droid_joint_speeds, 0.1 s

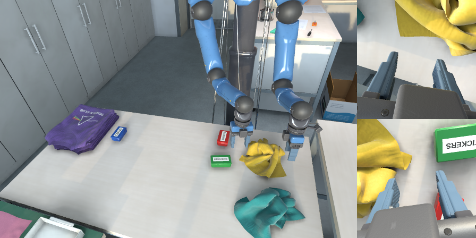R joints -33 34 69 -3 -99 13, 557 86 895, 8 -1 -100, 34 -94 3, 55. L joints 11 20 92 0 -106 -93, 563 309 901, 11 2 -99, -98 -15 -11, 53. Torso joints 700. Base. Camera 1377 136 1713, -72 -30 -63, -33 94 -8

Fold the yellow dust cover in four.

[-0.02, -0.03, 0.04, -0.04, 0.01, 0.64, 0.44, -0.03, 0.01, -0.04, -0.02, 0.00, 0.08, 0.43, 0.000, 0.000, 0.000, 0.00]
